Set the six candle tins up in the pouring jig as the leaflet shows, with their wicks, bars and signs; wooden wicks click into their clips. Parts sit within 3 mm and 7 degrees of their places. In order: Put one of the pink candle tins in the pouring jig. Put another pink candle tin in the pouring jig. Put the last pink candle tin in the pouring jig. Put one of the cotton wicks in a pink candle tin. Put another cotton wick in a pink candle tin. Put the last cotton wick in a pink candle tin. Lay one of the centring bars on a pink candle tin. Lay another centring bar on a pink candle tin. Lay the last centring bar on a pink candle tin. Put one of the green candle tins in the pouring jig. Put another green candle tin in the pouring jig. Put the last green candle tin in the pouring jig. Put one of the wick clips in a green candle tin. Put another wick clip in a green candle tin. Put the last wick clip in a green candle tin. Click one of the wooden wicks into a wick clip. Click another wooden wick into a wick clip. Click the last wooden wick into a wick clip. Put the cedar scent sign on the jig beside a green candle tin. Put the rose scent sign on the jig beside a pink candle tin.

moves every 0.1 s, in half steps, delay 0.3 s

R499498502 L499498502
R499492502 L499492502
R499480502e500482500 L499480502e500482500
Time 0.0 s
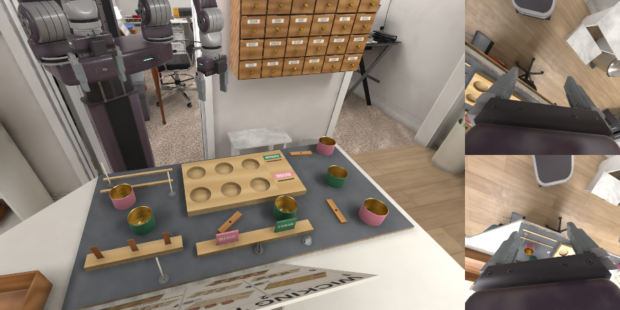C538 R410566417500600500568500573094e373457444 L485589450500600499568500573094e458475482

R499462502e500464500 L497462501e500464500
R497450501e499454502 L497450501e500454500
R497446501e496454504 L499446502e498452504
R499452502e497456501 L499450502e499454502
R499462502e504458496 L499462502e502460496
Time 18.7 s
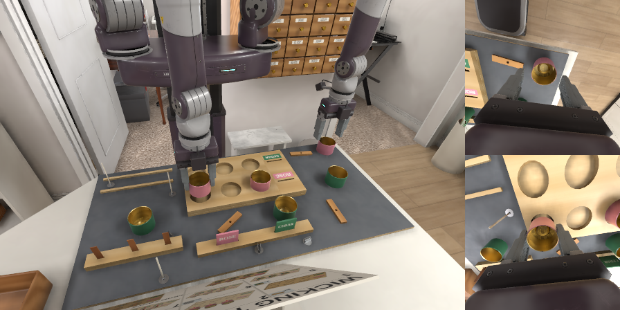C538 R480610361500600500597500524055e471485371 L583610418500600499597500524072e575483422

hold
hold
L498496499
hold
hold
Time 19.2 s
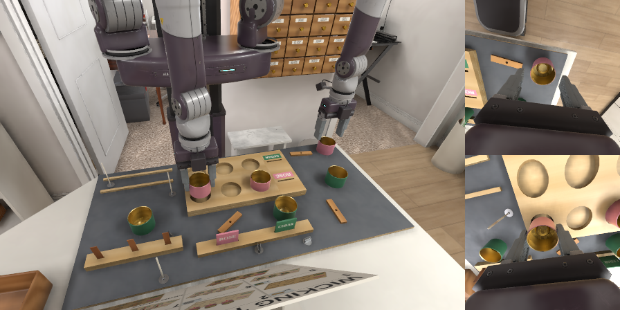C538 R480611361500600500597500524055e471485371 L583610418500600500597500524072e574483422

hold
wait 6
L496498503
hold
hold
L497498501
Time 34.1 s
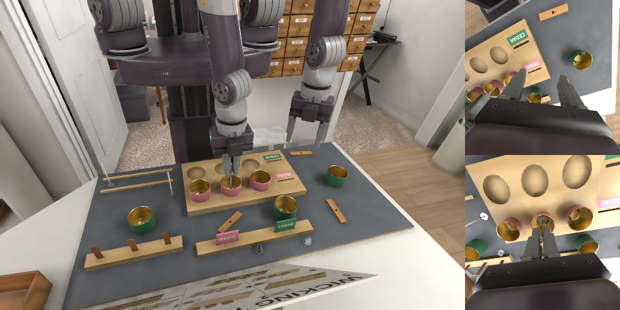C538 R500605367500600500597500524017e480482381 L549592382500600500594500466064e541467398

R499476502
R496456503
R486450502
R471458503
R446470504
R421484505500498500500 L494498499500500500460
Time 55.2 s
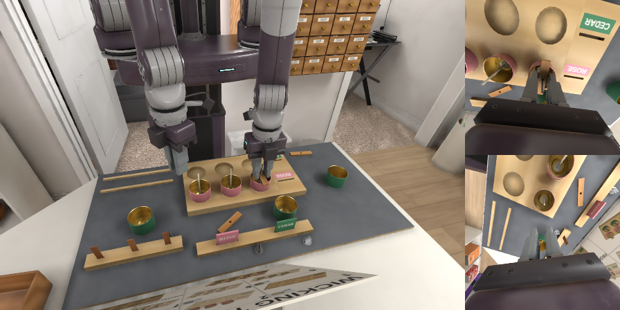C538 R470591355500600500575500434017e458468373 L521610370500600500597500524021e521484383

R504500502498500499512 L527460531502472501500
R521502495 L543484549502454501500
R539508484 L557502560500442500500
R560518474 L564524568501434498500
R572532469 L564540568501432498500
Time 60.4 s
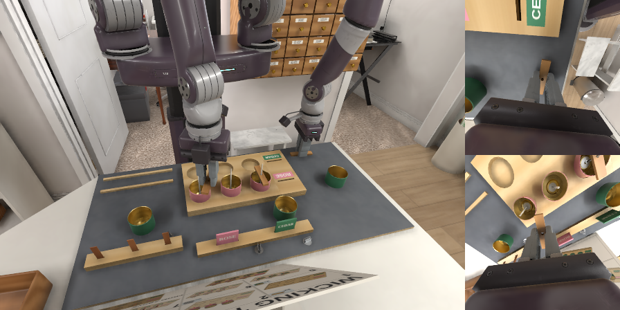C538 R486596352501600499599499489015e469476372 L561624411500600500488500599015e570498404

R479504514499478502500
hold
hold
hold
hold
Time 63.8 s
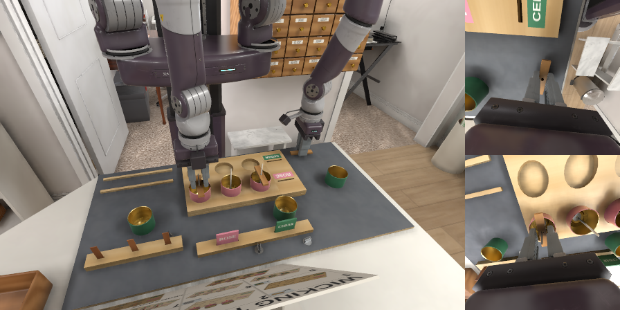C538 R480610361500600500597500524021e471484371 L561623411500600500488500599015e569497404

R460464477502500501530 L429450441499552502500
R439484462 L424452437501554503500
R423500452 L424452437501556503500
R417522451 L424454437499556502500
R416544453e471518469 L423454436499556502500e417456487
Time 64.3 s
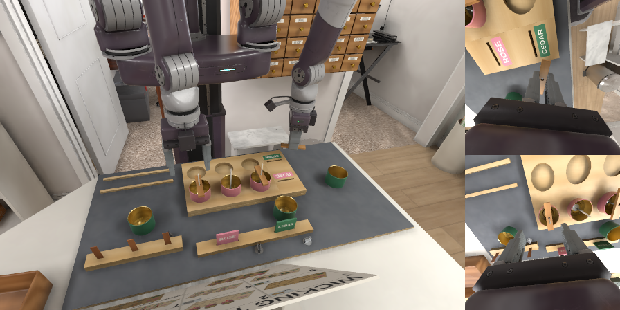C538 R474594358500600500597500524072e463471375 L547608399501600500522500597015e552482396

R420554455e448552438 L424456437499556502500e423462501
R423556457e448552438 L425458435501558503500e430470514
R438548464 L423470432500558500500e434486507
R456534476 L419486430500560500500e437502488
R477516488 L420502432499558502500
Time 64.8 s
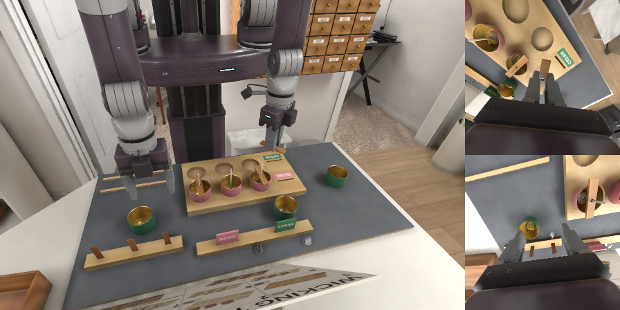C538 R454603345500600501597500524072e449477363 L527597382500600500566500575015e528471392

L426512438499554502500
L439514451499544502500
L458512468499532502500
L478506482499518502500
hold
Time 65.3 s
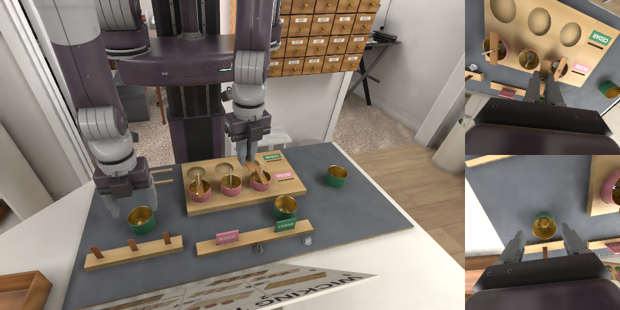C538 R446609340500600500597500524072e442484355 L508596365501600500594499534015e512472389

hold
hold
hold
hold
R504498502 L503500504
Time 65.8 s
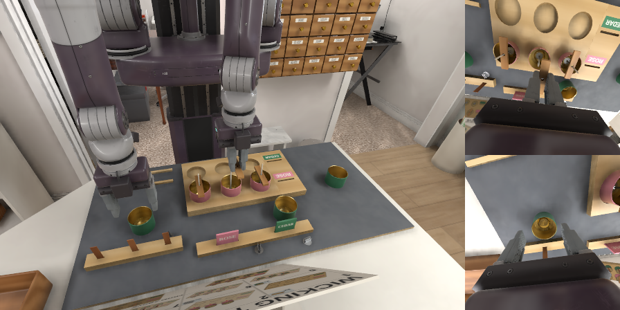C538 R447609340500600500597500524072e442484356 L504597361500600500597500524015e508474387

hold
hold
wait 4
R502512501 L489500512
R504526500 L478502520
R504536502 L478508520
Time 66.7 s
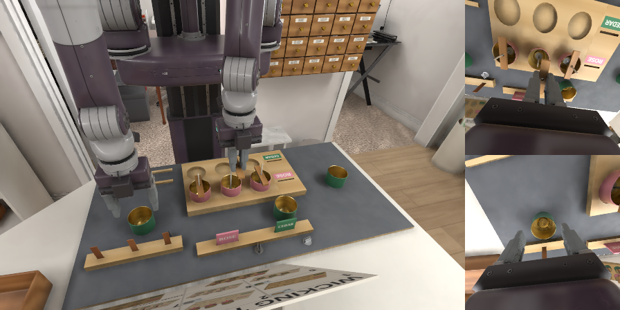C538 R447609340500600500597500524072e443484356 L504597362500600500597500523015e509474387

R501536503 L487512513
R500532500 L495514506
R500522500498500499500 L498516504
R501512503 L501522503
R501502503 L501526503
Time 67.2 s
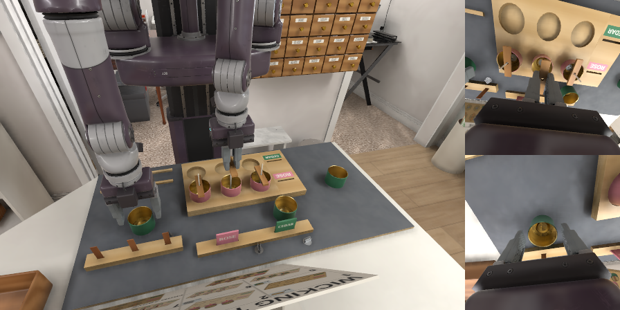C538 R447617340500600500597500524072e444491353 L500599365501600500597500523015e505475387

L501534503
L501540503
L502536501
L502526501
L501514503
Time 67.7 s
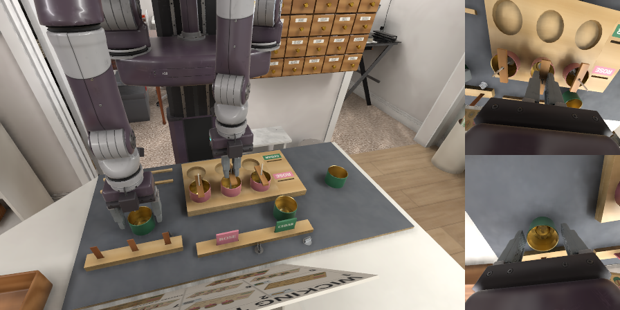C538 R447620340500600500597500524072e444494352 L500607365500600500597499523015e505481384

hold
R501498503500500500460
R501498503500500500460
R501498503500500500460
R501498503500500500490
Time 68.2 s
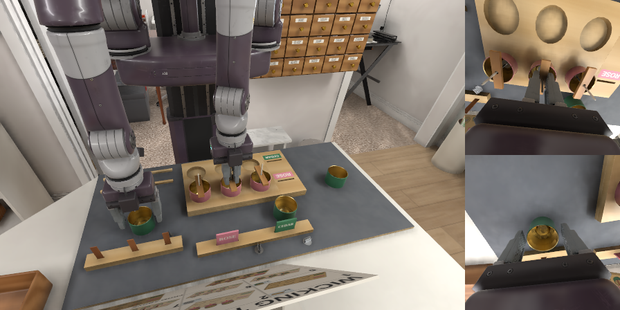C538 R447620340500600500597500524067e444494352 L500612365500600500597500523015e504486382

R501498503500500500490
R499498502500500500490
hold
hold
R502498501
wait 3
L501500503500498500510
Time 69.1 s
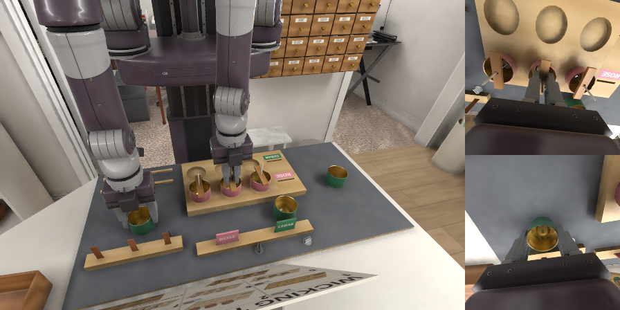C538 R447620340500600500597500524054e444494352 L500612365500600500597500523015e504486382

L501500503500498500506
L501500503500500500500
hold
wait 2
L499474502
R501494503 L500450500
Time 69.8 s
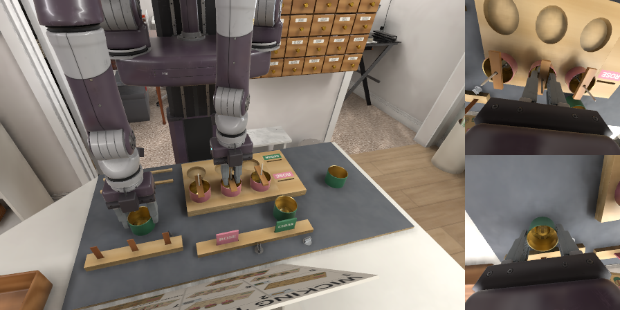C538 R447620340500600500597500524054e444494352 L500612365500600500597500524021e504487382

R503476508 L502432501
R508458515 L509428505500500500540
R522450536 L525440508500500500540
R537450559 L548462511502500501539
R551448577 L576480514
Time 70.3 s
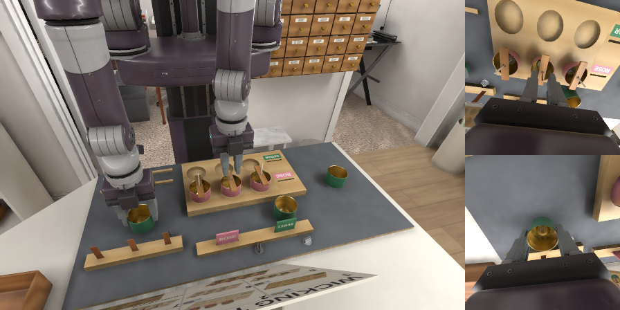C538 R448617340500600500597500524054e444492353 L500601365500600500597500524021e505479385

R558446585 L596492518
R560450589e548452578 L610498522e543496499
R561456592e525476553 L614500522e580498505
R561476592 L612504523
R563494588 L613510521
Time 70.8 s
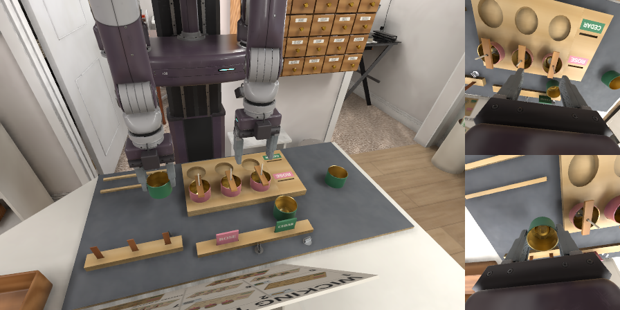C538 R458603358500600499597500524054e453478363 L517594368499600500597501524072e516471390

R551524573 L609524519
R537544555 L607534519
R522552536 L605538518499500497500
R512548524 L605538518
R506528514 L601536518
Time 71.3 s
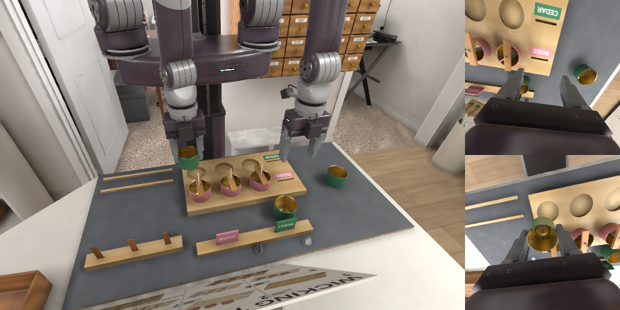C538 R472603379499600499597501524054e469475380 L547598373499600500597501524072e538472391

L596534518
L577526517
L554518512
L529508506
hold
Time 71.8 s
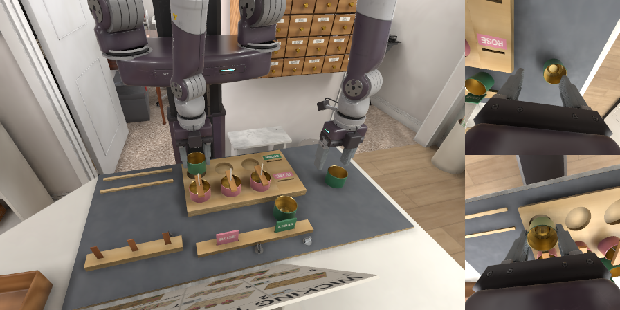C538 R475611383500600500597500524054e476484382 L573608377499600500597501524072e559483394

hold
hold
hold
L499500502
R497500501
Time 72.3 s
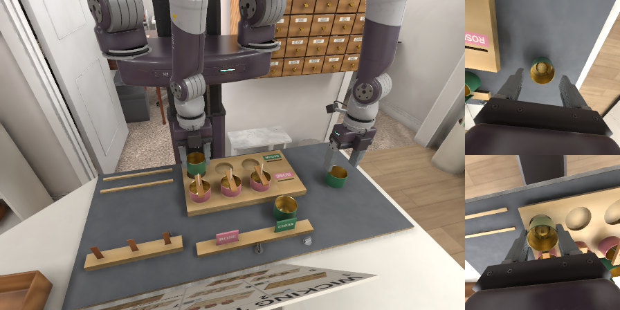C538 R475611383500600500597500524054e476484382 L579609378500600500597500524072e564486395

R496500500
hold
hold
hold
hold
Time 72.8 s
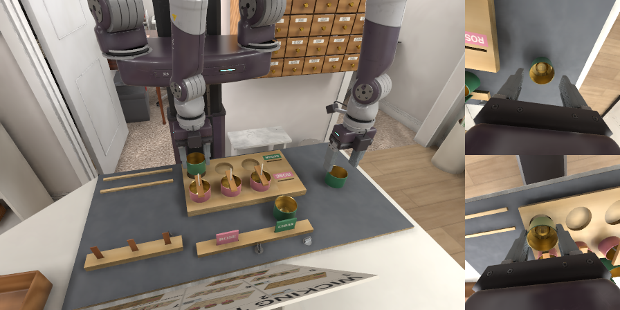C538 R475611383500600500597500524054e476484381 L579610378500600500597500524072e564486395

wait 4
L496496500
hold
L495496502
hold
L497498501
R497500501 L497500501
R496510500 L497512501
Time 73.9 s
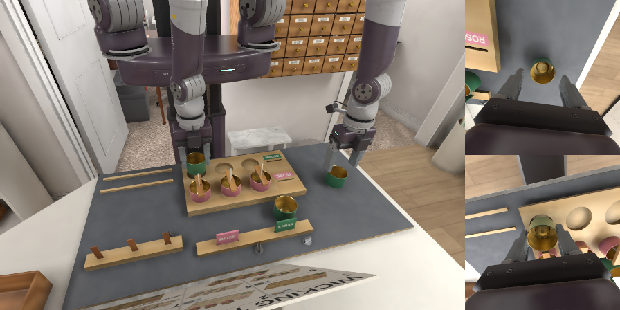C538 R475611383500600500597500524054e476484381 L578609378500600500597500524072e563486395

R496518500 L499524502
R496520500 L500534500
R497516501 L499536502
R497516501 L497530501
R498516504 L496522503
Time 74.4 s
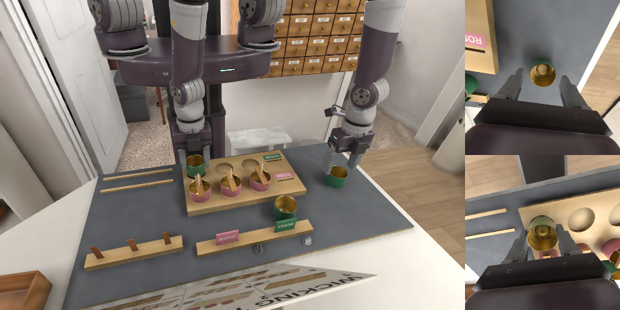C538 R475614383500600500597500524054e476486380 L578613378500600500597500524072e564488394

R496510503 L497510501
hold
L497498501
L497498501500500500460
L497498501500500500460
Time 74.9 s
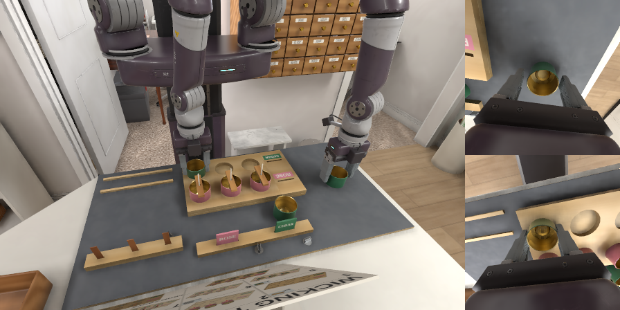C538 R474617383500600500597500524054e478491379 L578620378500600500597500524072e565495392

L499498502500500500460
L497498501500500500490
L497498501500500500490
L497498501500500500490
hold
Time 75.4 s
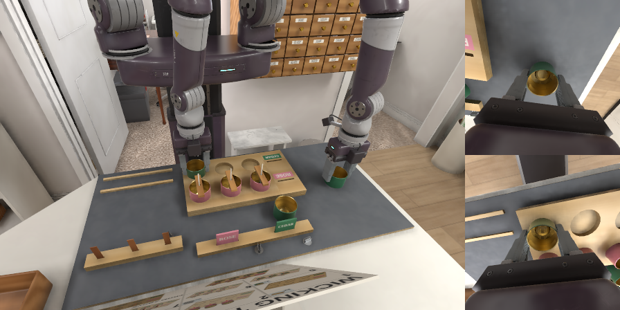C538 R474617383500600500597500524054e478491379 L578620378500600500597500524054e565495392

hold
hold
hold
R499500502500500500510
hold
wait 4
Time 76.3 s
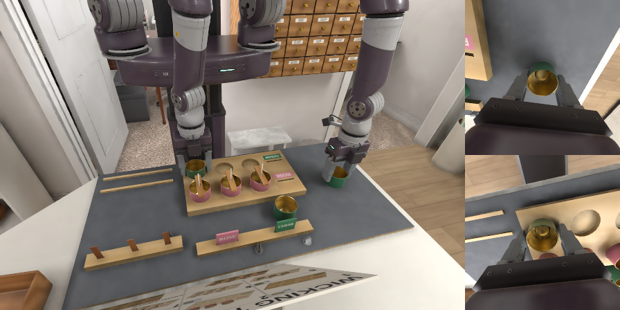C538 R474618383500600500597500524064e478491379 L578620378500600500597500524054e566495392

R497476501 L494480504
R498454499 L487462504
R498436490500492500500 L467458508
R498428477500484500500 L445462515
R501426453500470500500 L424466517
R506430431500456500500e449442499 L410466519
R508442414500446500500e453458492 L401470522
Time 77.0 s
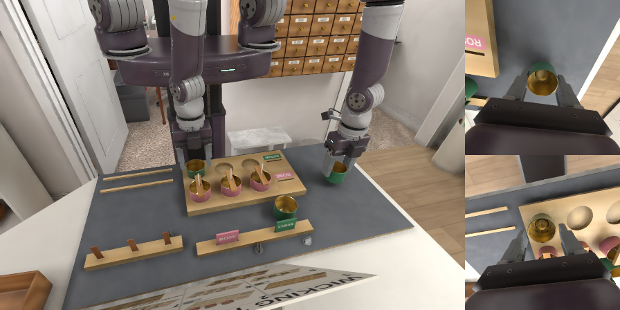C538 R475609382500600500597500526064e475483381 L575614378500600500597500524054e563489393

R509454412502444501500e463478484 L401472524
R506470427499452502500e483492489 L402472524e436470481
R505482446499464502500e491500495 L400472525e429470477
R501492471500480500500 L403474523
L405478524
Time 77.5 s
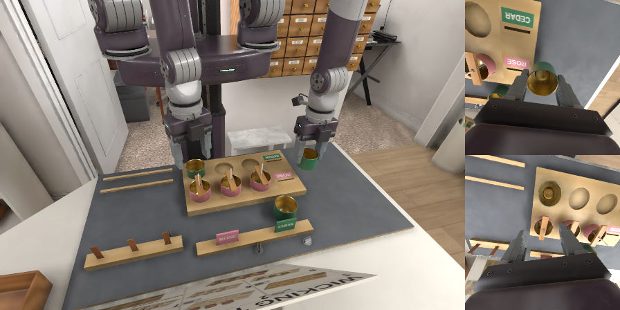C538 R477593365501600500580499560064e463470380 L553606383500600500597500524054e548479392

L415488522
L426502518
L441528515
L450548510
L462550508
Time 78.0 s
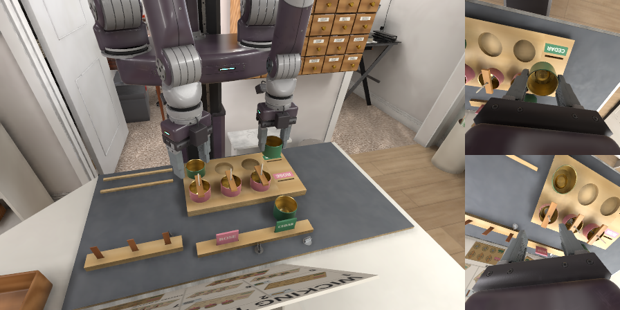C538 R478591357501600500568499573064e461470378 L528600389501600500597499524054e527473389

L474538507
L486522506
hold
hold
hold
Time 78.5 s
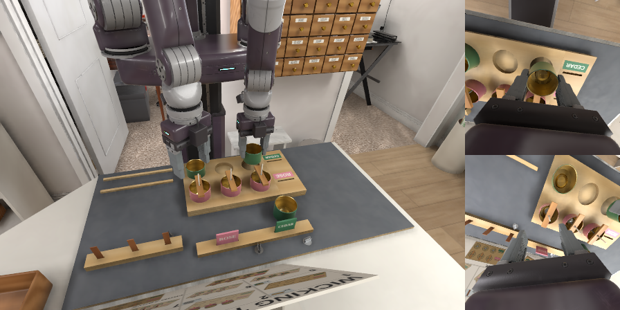C538 R478591357501600500568499573064e461470378 L516610391500600500597500524054e515483383

hold
hold
R499498502
L502500501
hold
hold
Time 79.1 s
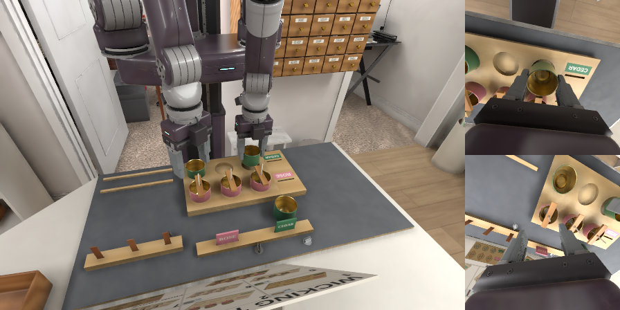C538 R478591357501600500568499573064e461470378 L515611391500600500597500524054e515485383

L499498502
hold
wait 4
L499508502
L499518502
L499520502
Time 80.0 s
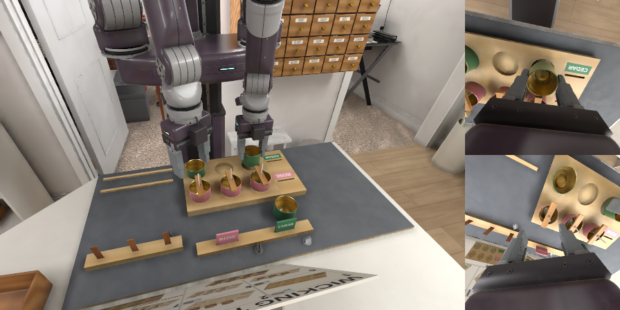C538 R478591357501600500568499573064e461470378 L515611391500600500597500524054e515485383

L499516502
L499516502
L499516502
L499510502
L499502502
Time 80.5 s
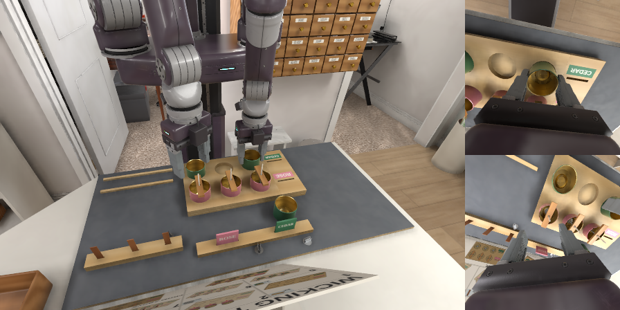C538 R478591357501600500568499573064e461470378 L515616391500600500597500524054e515489381

hold
hold
L501500503500500500510
hold
hold
hold
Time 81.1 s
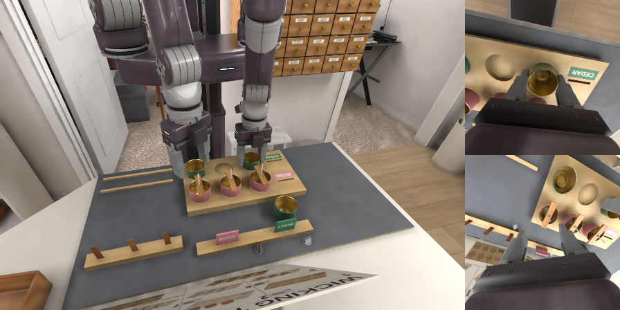C538 R478591357501600500568499573064e461470378 L515618391500600500597500524054e514491380

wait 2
L499478502
R502498501500500500508 L499456502500502500500
R518500500 L507444504500510500500
R539504498 L519444507500520500500
R564506492 L536454509500538500500
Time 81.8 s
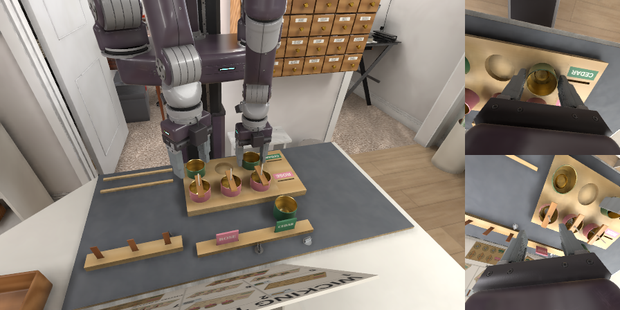C538 R478591357501600500568499573064e461470378 L516616391500600500597500524064e515490381

R584508489 L549466509500554500500
R594512487 L557474511500564500500
R598518489 L559474512501566498500
R595526490 L558474514501566498500
R593532489 L558474514501566498500
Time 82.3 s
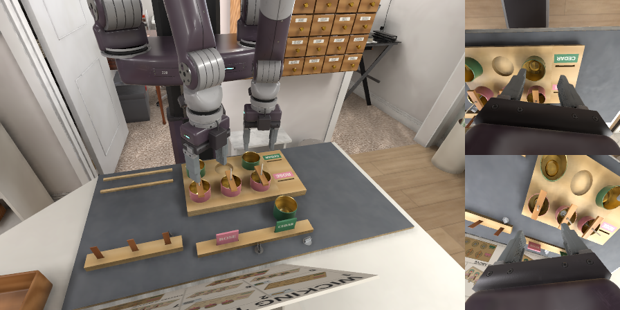C538 R490593355500600500568500573072e468474378 L522604393499600500600501498064e523477387

R593536489 L558474514501568498500
R591538488 L557474511500568500500
R587538488 L557474511500566500500
R580536489 L556476513501564498500
R563528491 L546478510499556497500
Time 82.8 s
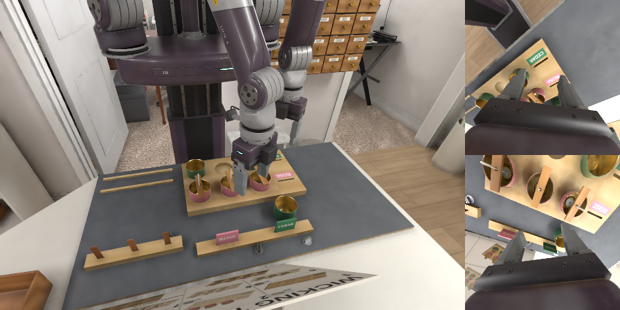C538 R515600352499600500568500573072e482488378 L538597395500600500581500442064e539470394

R543520495 L532482507499542497500
R521508497 L515490505500524500500
hold
hold
hold
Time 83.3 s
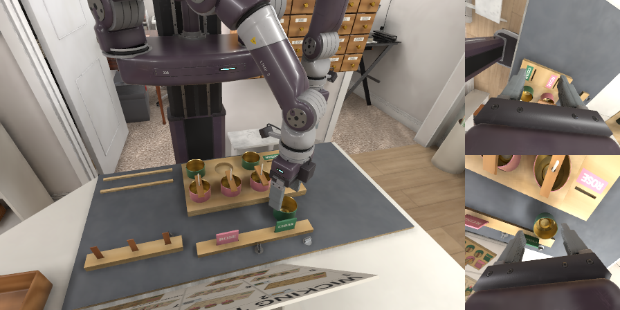C538 R534609350499600501568500573072e491505378 L552592398500600499542500409064e548465404

hold
hold
hold
hold
hold
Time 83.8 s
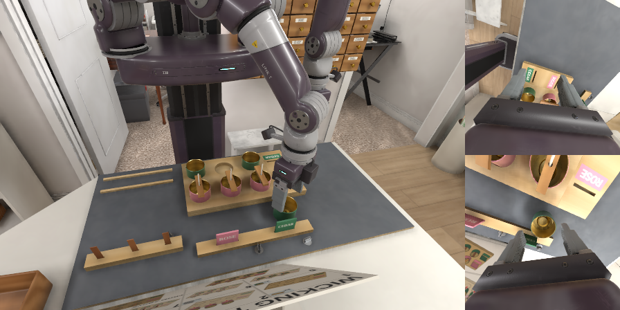C538 R535609349500600500568500573072e491506378 L553592398500600500538500408064e549464404

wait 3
R498510504
R500524504
R500536504
R498538504
R496532503
R497524501
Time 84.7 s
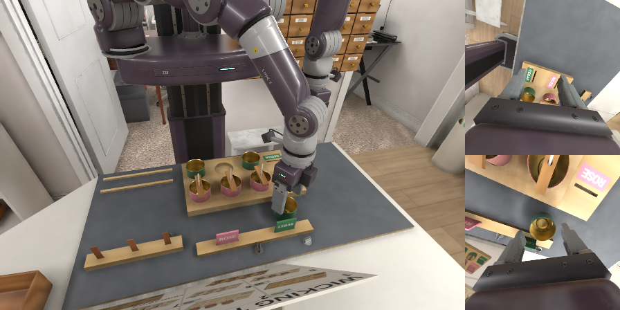C538 R535611350500600500568500573072e492508378 L553591398500600500539500408064e549464404

R497512501498500499500
hold
hold
R499496502500500500460
R499496502500500500460
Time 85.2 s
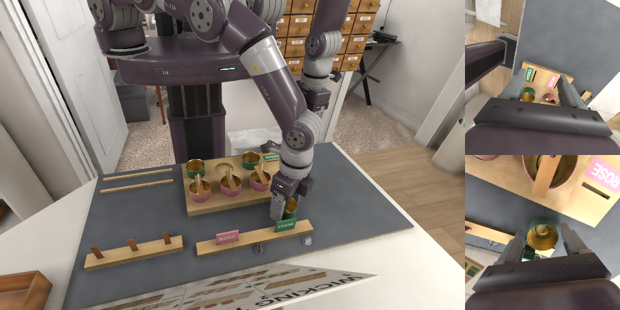C538 R535619350500600500568500573072e492515378 L553591398500600500539500408064e549464403

R497498501500500500460
R497498501500500500490
R497498501500500500490
R497498501500500500490
hold
hold
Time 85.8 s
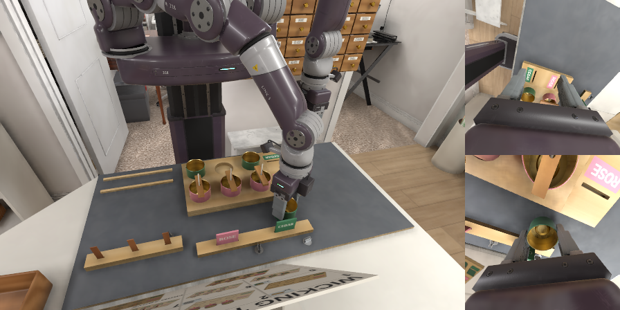C538 R535619350500600500568500573055e492515378 L553591398500600500539500408064e549464403

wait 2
R499476502
R496450504e499484502 Le503500495
R487424513
R474408525
R461400536
R453406544
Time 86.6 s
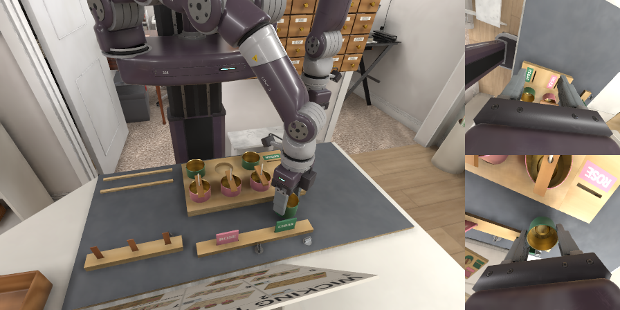C538 R535613350500600500568500573055e491512379 L553592398500600500539500408064e549464403

R451422549
R447442552
R438468560
R429488569
R424502574
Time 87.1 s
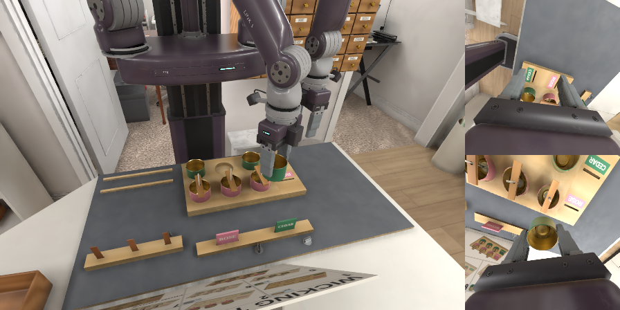C538 R525591360501600499568500573055e484486386 L553592398500600500539500408064e550464403

R424512574
R432534568
R438556560
R444574552
R455578544
